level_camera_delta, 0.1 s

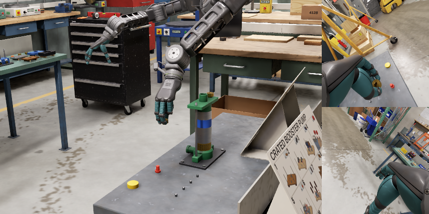R -347 456 2302, 0 100 0, -100 0 -3, 96, tips 15 -12 123, 21 106 124, 4 106 125, -13 107 122. L 0 483 1405, -1 100 0, 36 0 93, 18, tips 15 -29 124, 24 -61 125, 6 -63 125, -11 -43 56. Base. Camera 663, -1 30 95, 100 2 0

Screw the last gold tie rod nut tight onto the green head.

R500500500t500500500 L518479503501481500485t501485495i499506498m500508496r500500500 B500500500
